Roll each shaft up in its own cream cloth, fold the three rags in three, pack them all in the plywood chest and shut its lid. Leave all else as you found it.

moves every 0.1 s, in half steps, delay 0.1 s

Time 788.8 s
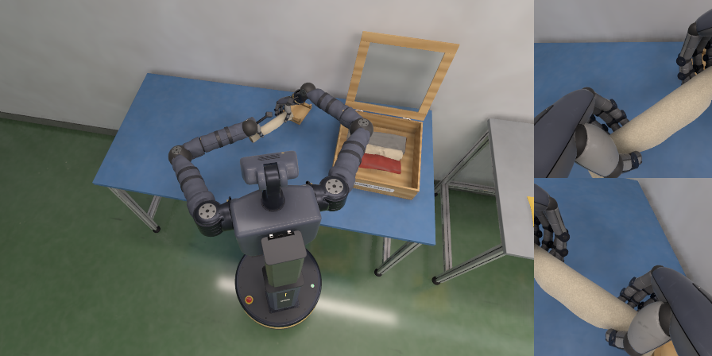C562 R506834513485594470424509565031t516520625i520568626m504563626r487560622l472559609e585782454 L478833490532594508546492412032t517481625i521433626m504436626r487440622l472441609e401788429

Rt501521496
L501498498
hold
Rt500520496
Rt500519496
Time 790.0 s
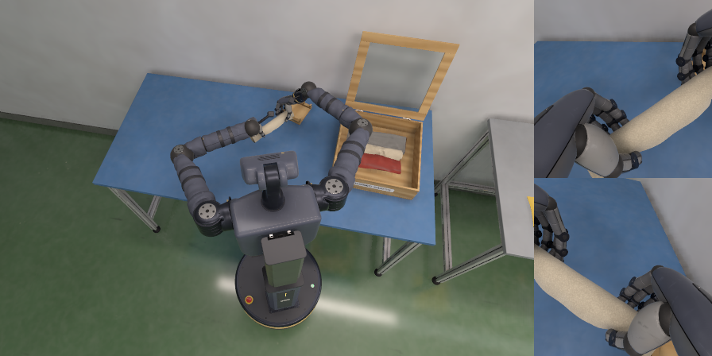C562 R506834513485594470423508564031t516520625i521568626m504563626r487560622l472559609e585782454 L479833490532594509547492412032t517481625i521433626m504436625r487441622l472441609e402788429

hold
Rt501523495
Rt500522495r500498499
hold
Ri499487497 Lt500476494
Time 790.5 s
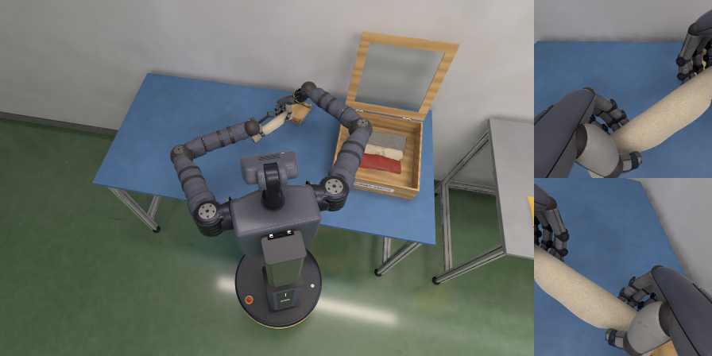C562 R506834513485594470423508564031t516520625i521568626m504564626r488560622l472559609e585782454 L479833490532594509547492412032t517482625i521433626m504436625r487441622l472441609e402788429

hold
hold
Rt500521496
Rt500520496m500494498
Ri500488497
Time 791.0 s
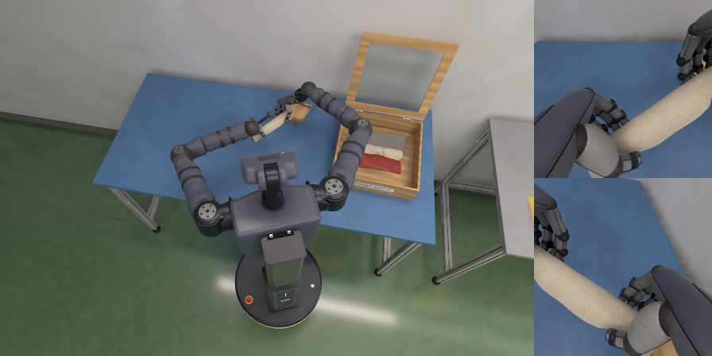C562 R506834513485594470423508564031t516520625i521568626m504564626r487560622l472559609e585782454 L479833490532594509547492412032t517481625i521433626m504436625r487441622l472441609e402788429

Rt500519496
Rt500518496m500495498r500498499
Rt500517496i500489497
Rt500517497
Rr501499500
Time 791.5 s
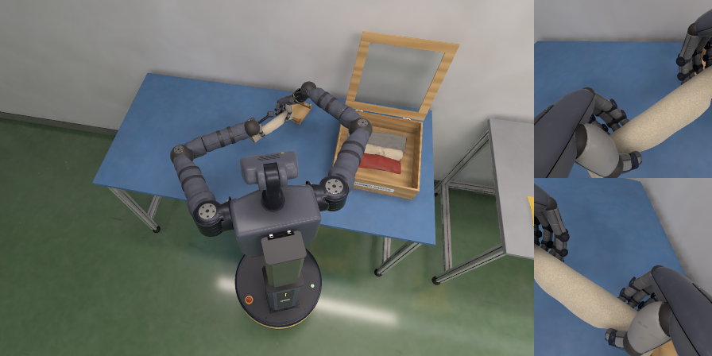C562 R506834513485594470423508564031t516520625i521568626m504564626r487560621l472559609e585782454 L479833490532594509547492412032t517481625i521433626m504436625r487441622l472441609e402788429

Rt500520496i500488497
Rm501494498
Rr500498499
Rt500519496
Rm500495498
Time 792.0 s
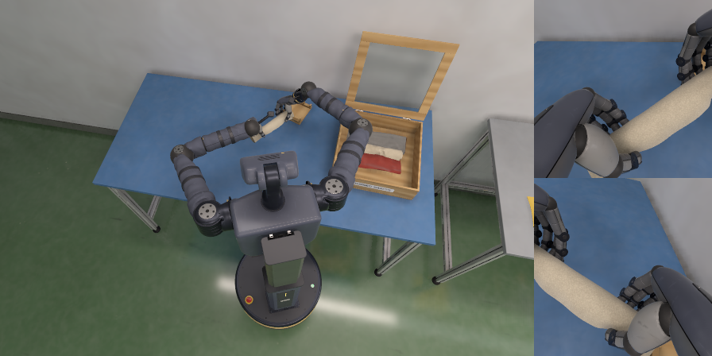C562 R506834513485594470423508564031t516520625i521568626m504564626r488561622l472559609e585782454 L479833490532594509547492412032t517481625i521433626m504436625r487441622l472441609e402788429

Rt500518496
Ri500489497r500499500
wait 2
Rt500519496i500488497m500494498r500498499
Rt500521496i500487497
hold
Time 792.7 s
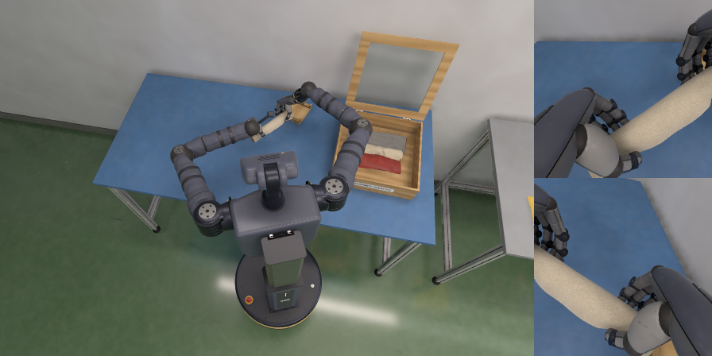C562 R506834513485594470423508564031t516520625i521568626m504564626r487561622l472559609e585782454 L479833490532594509547492412032t517481625i521433626m504436625r487441622l472441609e402788429

hold
Rt500520496
Rt500518496i499488497l500499500
Rt500517496i499489497m501495498r500499500
Rt499515497
